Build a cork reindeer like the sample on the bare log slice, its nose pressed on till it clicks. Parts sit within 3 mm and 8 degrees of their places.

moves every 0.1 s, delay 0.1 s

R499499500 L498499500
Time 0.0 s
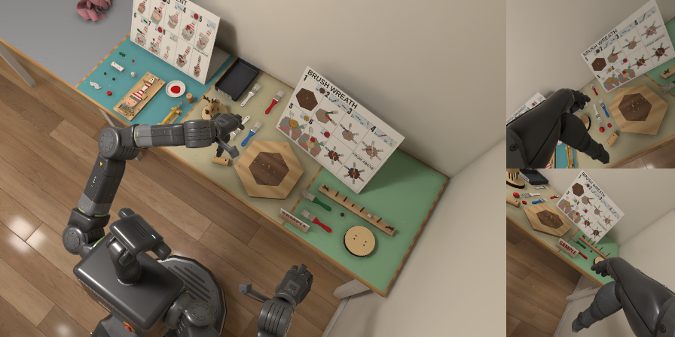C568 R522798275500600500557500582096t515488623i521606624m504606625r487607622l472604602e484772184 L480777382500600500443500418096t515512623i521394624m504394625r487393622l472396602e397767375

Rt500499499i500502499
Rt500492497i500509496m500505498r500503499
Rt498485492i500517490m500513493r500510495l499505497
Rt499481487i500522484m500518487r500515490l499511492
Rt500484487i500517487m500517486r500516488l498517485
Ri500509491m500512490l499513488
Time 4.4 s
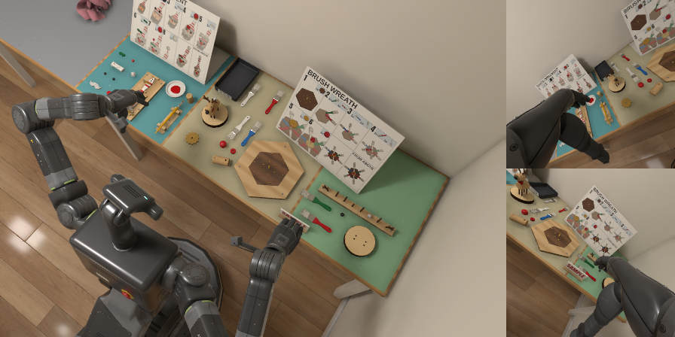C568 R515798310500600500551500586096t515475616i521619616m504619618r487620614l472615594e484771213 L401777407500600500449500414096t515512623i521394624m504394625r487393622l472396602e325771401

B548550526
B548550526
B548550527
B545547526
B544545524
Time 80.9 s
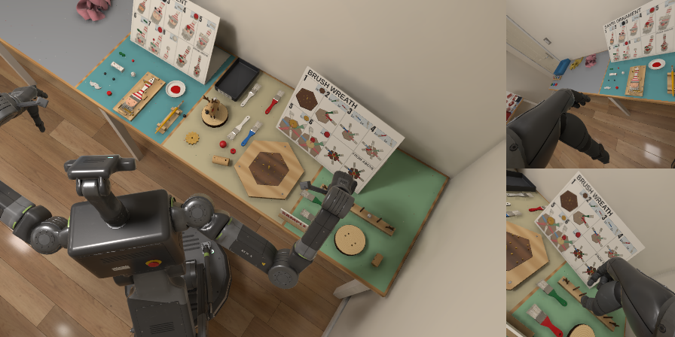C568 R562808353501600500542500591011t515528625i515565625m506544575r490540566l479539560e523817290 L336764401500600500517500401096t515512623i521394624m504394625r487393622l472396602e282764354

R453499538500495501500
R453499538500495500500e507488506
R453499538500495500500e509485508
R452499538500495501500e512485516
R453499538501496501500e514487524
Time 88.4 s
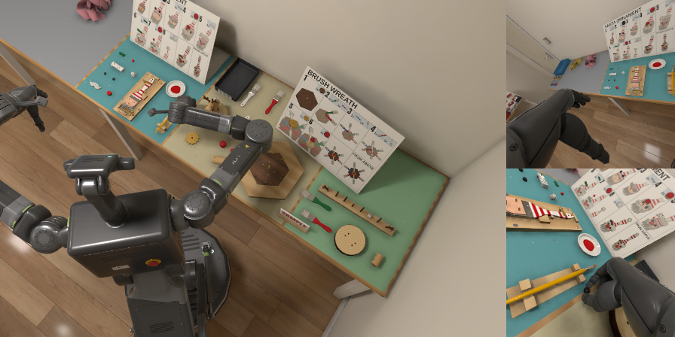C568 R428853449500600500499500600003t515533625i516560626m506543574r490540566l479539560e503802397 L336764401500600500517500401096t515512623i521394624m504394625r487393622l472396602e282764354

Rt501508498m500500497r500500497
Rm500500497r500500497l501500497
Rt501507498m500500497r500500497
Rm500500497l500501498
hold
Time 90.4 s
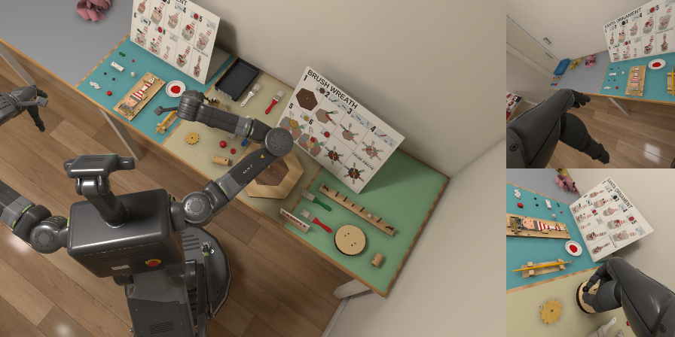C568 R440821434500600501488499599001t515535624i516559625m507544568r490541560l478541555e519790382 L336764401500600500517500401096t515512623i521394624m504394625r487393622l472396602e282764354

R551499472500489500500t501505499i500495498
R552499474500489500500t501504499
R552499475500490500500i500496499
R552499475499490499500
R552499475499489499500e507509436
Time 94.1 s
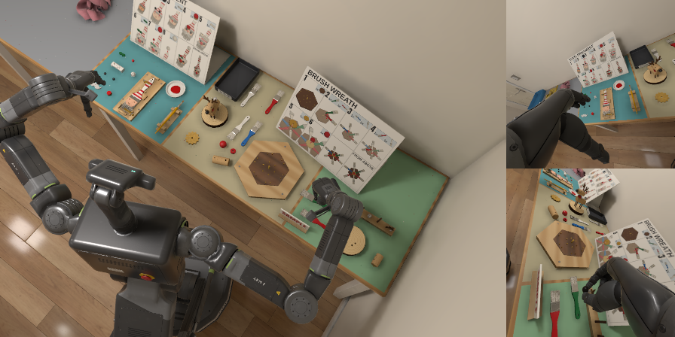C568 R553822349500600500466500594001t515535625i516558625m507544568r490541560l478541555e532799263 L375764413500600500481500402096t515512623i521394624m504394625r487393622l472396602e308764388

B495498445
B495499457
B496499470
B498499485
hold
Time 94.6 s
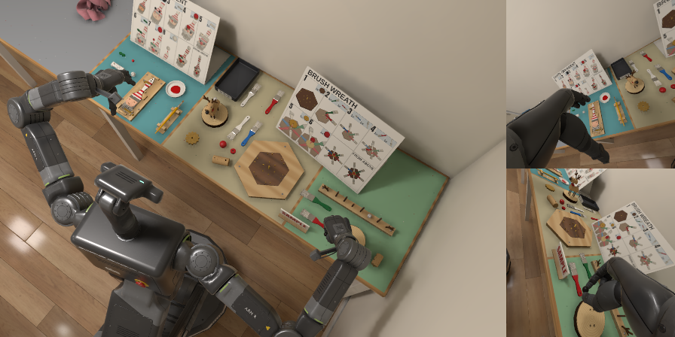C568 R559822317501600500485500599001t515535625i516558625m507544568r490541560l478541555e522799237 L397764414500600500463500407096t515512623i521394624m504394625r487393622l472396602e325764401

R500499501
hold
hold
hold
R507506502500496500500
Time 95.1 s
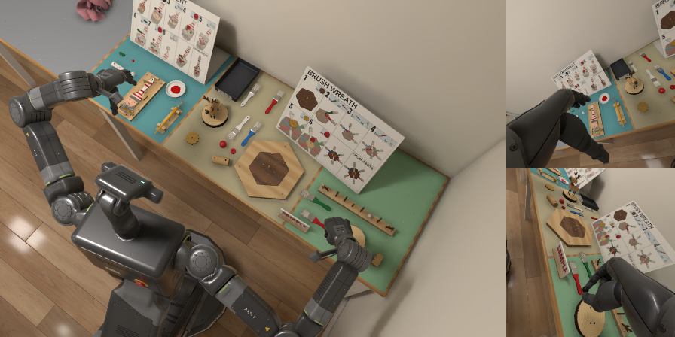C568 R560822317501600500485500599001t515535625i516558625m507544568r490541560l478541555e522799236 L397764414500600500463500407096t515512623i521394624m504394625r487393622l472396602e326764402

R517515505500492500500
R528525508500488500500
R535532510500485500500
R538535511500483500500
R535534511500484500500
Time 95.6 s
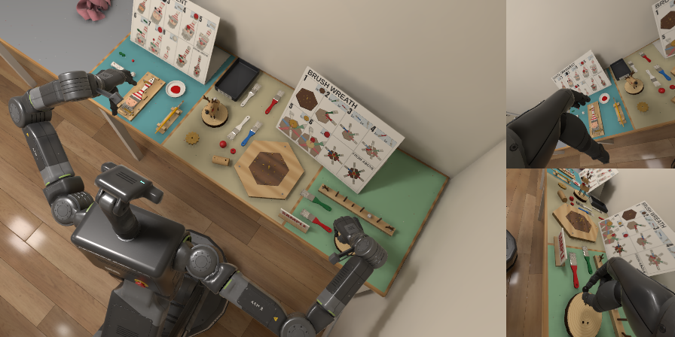C568 R572833320500600500467500594001t515535625i516558625m507544568r490541560l478541555e528798244 L397764414500600500463500407096t515512623i521394624m504394625r487393622l472396602e326764402

R524529507500489499500
R512522503500494499500t501505498i500495498
R504511500t501506498i500494498r500500499
Rt500504499i500496499
hold
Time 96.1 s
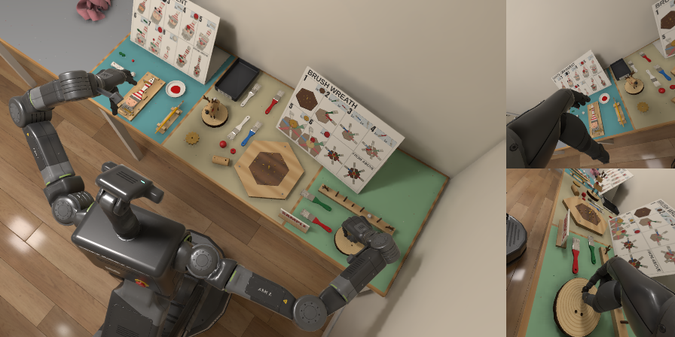C568 R581845322500600500454500589001t516535624i516558625m507544568r490541560l478541555e536796256 L397764414500600500463500407096t515512623i521394624m504394625r487393622l472396602e326764402

hold
Rr500500501
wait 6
R500502500
R500505501
R500506501
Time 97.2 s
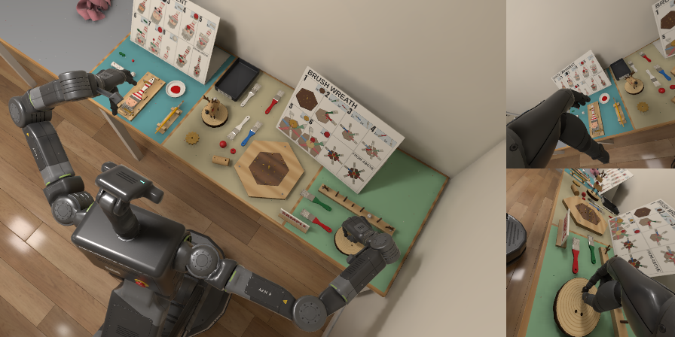C568 R581845322500600500454500589001t515535624i516558625m507544568r490541561l478541555e536796255 L397764414500600500463500407096t515512623i521394624m504394625r487393622l472396602e326764402

R500504501
R500503500
R499503500
hold
hold
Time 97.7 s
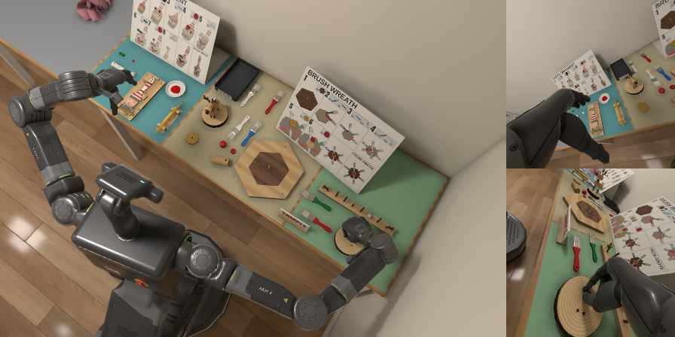C568 R582848323500600500454500589001t515535624i516558625m507544568r490541561l478541555e536796256 L397764414500600500463500407096t515512623i521394624m504394625r487393622l472396602e326764402

R499499500
hold
hold
Rt500502499i500498499
Rt500499500i500499500
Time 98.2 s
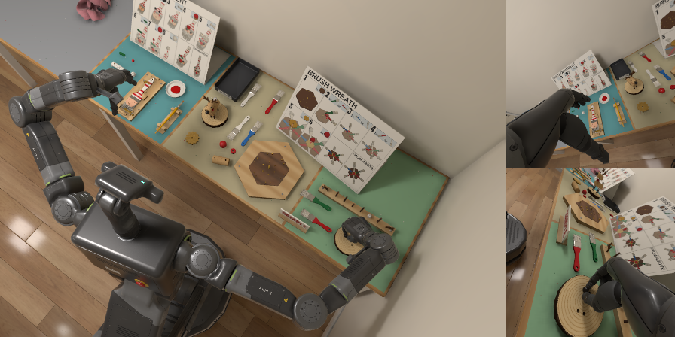C568 R582848323500600500454500589001t515535624i516558625m507544568r490541561l478541555e536796256 L397764414500600500463500407096t515512623i521394624m504394625r487393622l472396602e326764402

Ri500501500
Rt500499500i500502500
Rt500498500i499503500
Rt500497500i499503500
Rt500494500i499507500m500500502r500500502l500500502
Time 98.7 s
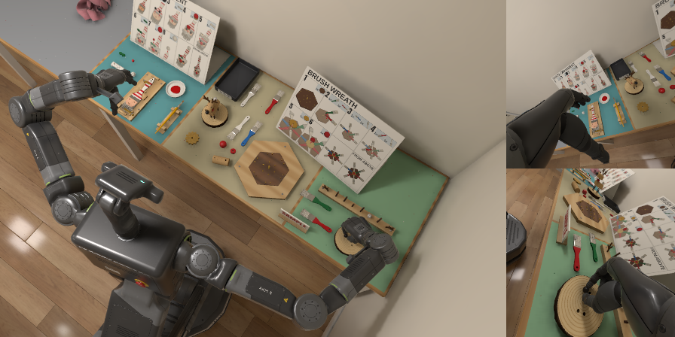C568 R582848323500600500454500589003t515533624i516560625m507544568r490541561l478541555e536796256 L397764414500600500463500407096t515512623i521394624m504394625r487393622l472396602e326764402

Ri499507500r500499503
Ri500505500m500501503r500499503
Ri500501500m500500502r500500502l500500502
Rm499500502r500500502
Rm499500502r500500502
Rm500500502l501498502
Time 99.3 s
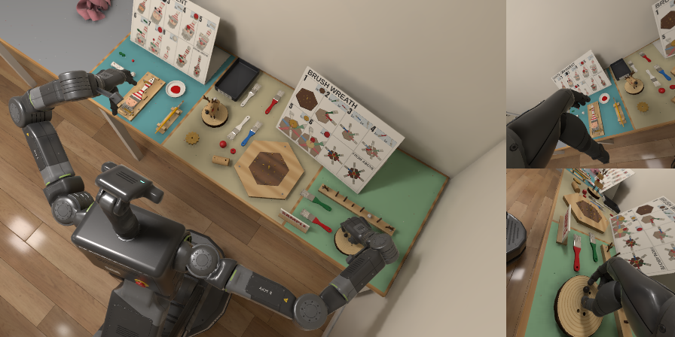C568 R582849323500600500454500589013t514527624i515567625m506544571r490540565l478541558e536796256 L397764414500600500463500407096t515512623i521394624m504394625r487393622l472396602e326764402

Rm500500502
Rl500499501
Rm500500501
R499495500500502500500
R499489500500504500500
R499486500500511500500l501500500
R499487500500520500500
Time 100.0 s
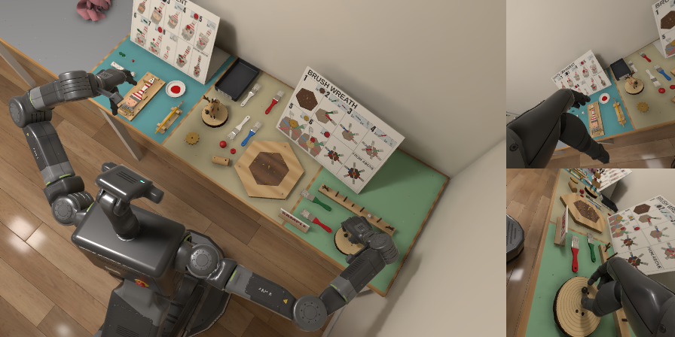C568 R582846323500600500458500591013t514527624i515567625m506544574r490540566l478539560e536796255 L397764414500600500463500407096t515512623i521394624m504394625r487393622l472396602e326764402

R499490499500528499500
R499492499500531499500e485505475
R499494499500532500500
R499494501501532500500
R499495501500532500500
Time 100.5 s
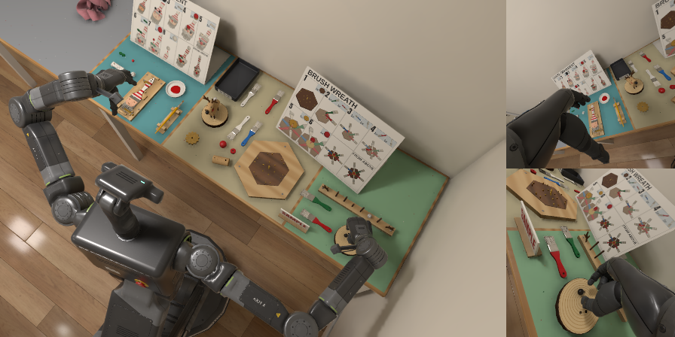C568 R582842322500600500506500600013t514527624i515567625m506544574r490540566l479539560e530797245 L397764414500600500463500407096t515512623i521394624m504394625r487393622l472396602e326764402

R499495500500532500500
R499495500500532500500
R499494500500532500500e493495491
R499495501500527500500e497498496
R499496501501521500500
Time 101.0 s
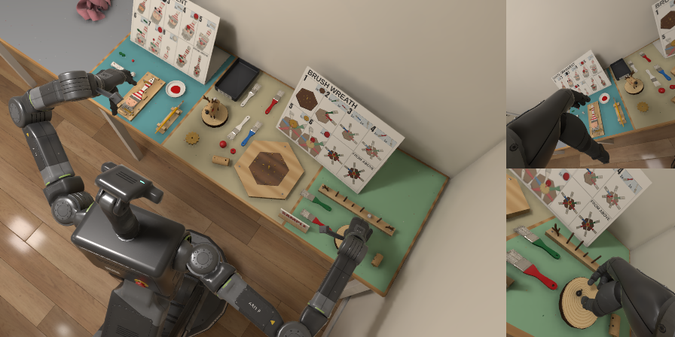C568 R582841322500600499554500584013t514527624i515567625m506544574r490540566l479539560e525794239 L397764414500600500463500407096t515512623i521394624m504394625r487393622l472396602e326764402

R499498500500513500500
hold
hold
hold
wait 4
R499488500500501500500t501494500i500505500
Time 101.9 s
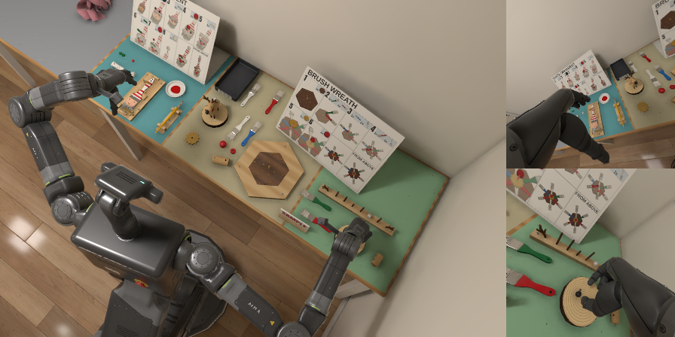C568 R582840323500600500570500572013t514527624i515567625m506544574r490540566l479539560e524793238 L397764414500600500463500407096t515512623i521394624m504394625r487393622l472396602e326764402

R500479498502503500500i500506500
R506479492507510500500
R511487486512519501500t500498500
R515495482515525502500
R515500482516526502500e485506485
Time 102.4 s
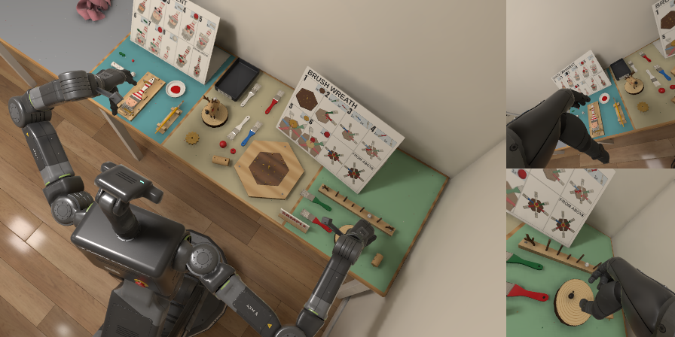C568 R584833320500600508579495561021t515522624i515573625m506544574r490540566l479539560e522793236 L397764414500600500463500407096t515512623i521394624m504394625r487393622l472396602e326764402

R515502482517526501500e486509487
R515503483517526501500e487509488
R515502482516527501500e488508489
R514503482516526501500e490511492
R514503483517527501500e492514495
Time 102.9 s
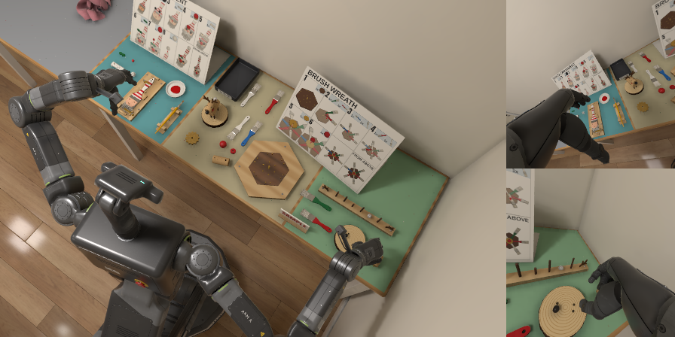C568 R592834313506594533597486521022t515521624i515573625m506544574r490540566l479539560e515797229 L397764414500600500463500407096t515512623i521394624m504394625r487393622l472396602e326764402

R514503483517527501500e493515496
R514502483516526502500e495517498
R514502484516526501500
R513504485516526501500
R512505486516525501500
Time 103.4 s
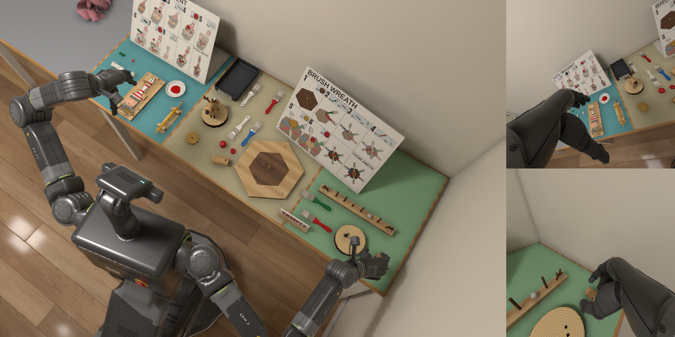C568 R601836303527580553594491467022t515521624i515573625m506544574r490540566l479539560e512805227 L397764414500600500463500407096t515512623i521394624m504394625r487393622l472396602e326764402

R509509489512519501500
R506511493507511501500
R502508497503505500500
R500503499501502500500
hold
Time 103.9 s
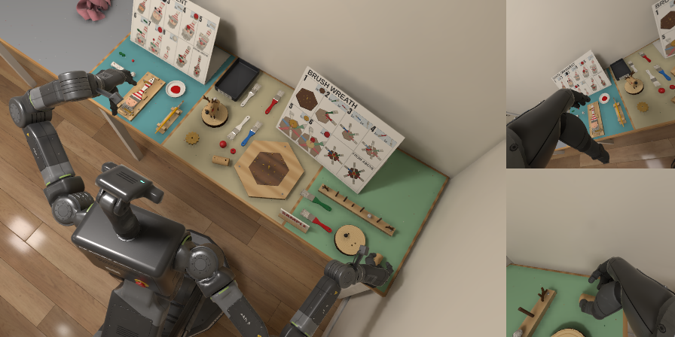C568 R606840299541571557581500442022t515521624i515573625m506544574r490540566l479539560e512810228 L397764414500600500463500407096t515512623i521394624m504394625r487393622l472396602e326764402

hold
hold
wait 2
R500507501
R500515501
R500522500
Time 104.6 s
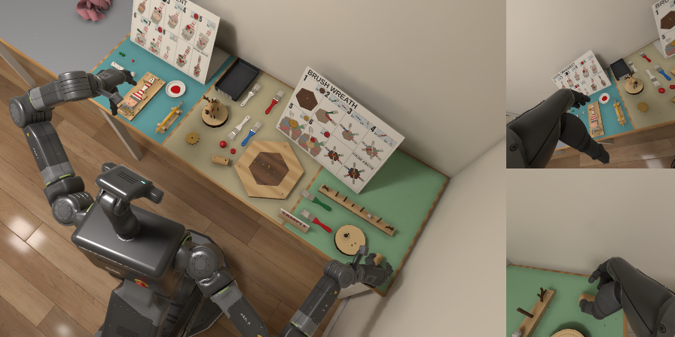C568 R606841299542571557581500441022t515521624i515573625m506544574r490540566l479539560e512810228 L397764414500600500463500407096t515512623i521394624m504394625r487393622l472396602e326764402

R499522500
R499521500e499509502
R499517501
R499509501
hold
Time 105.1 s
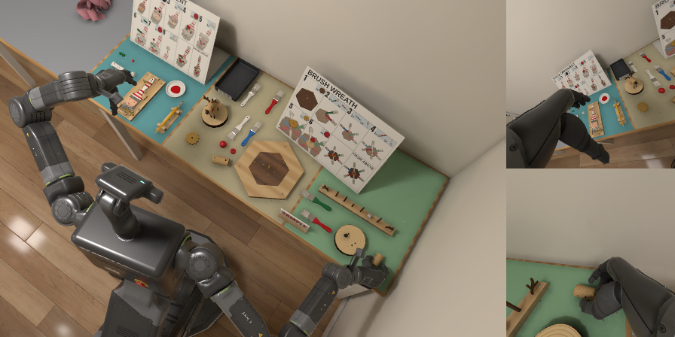C568 R606852299542571557581500441022t515521624i515573625m506544574r490540566l479539560e511814229 L397764414500600500463500407096t515512623i521394624m504394625r487393622l472396602e326764402

hold
R499499500
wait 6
Rt500506500i500495500
hold
Rt500505500i500495500
Rt500504500i500495500
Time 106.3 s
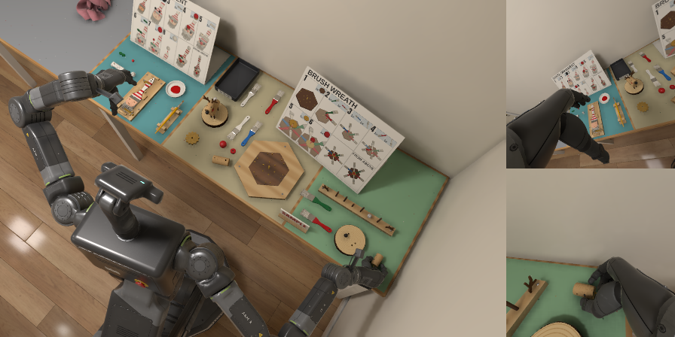C568 R606853298542571557581500441016t515525624i515569625m506544574r490540566l479539560e511814229 L397764414500600500463500407096t515512623i521394624m504394625r487393622l472396602e326764402

Rt500504500i500495500
Rt500504500i500495500
Rt500503499i500496499
Rt500507498i501492498m500500498r500500498l500500498
Rt501511496i502489496m500500497r500500497
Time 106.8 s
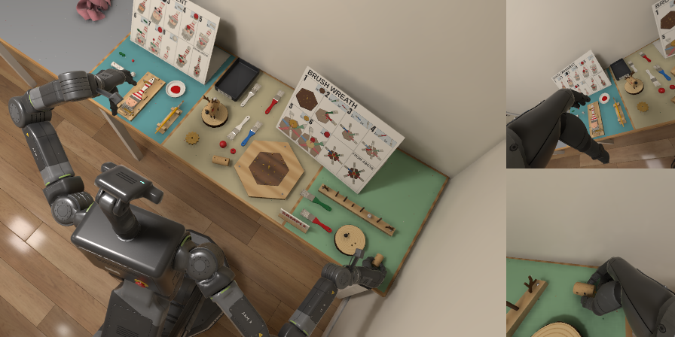C568 R606853298542571557581500441012t515528625i515566626m506544574r490540566l479539560e511814229 L397764414500600500463500407096t515512623i521394624m504394625r487393622l472396602e326764402

Rm500500497l501500497
Rt501513497i501489497m500500497r500500497
Rm500500497r500500497l501500497
Rm500500497r500500497
hold
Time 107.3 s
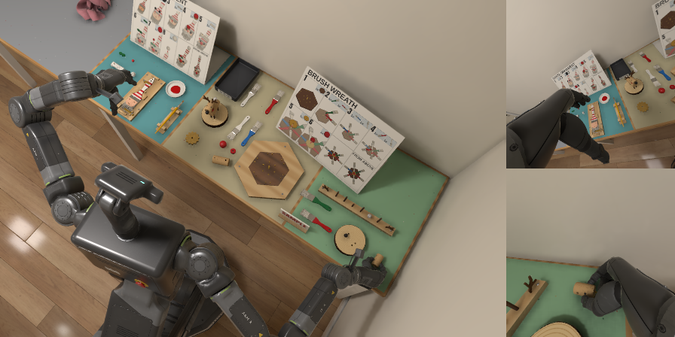C568 R606853299542571557581500441010t515529624i515565625m506544570r491540562l480539556e511814229 L397764414500600500463500407096t515512623i521394624m504394625r487393622l472396602e326764402

Ri502488497m500500497r499500497l500500498
R499497501
R499487501m500500497r500501498l500501498
R499476500
R500466500m500501498r500501499l500501499
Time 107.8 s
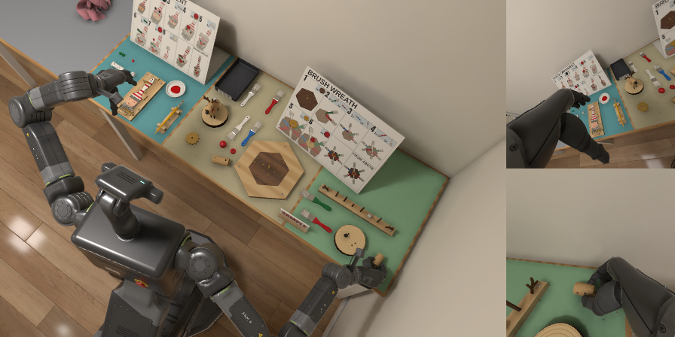C568 R606850299542571557581500441010t515529624i515565625m507544565r490540558l479540552e511813229 L397764414500600500463500407096t515512623i521394624m504394625r487393622l472396602e326764402

R500464500498499500500
R500473502489495502500r499501499l500501499
R501486504479491505500
R502493505473489506500e521479515
R502496505471488506500m500500499r500502499
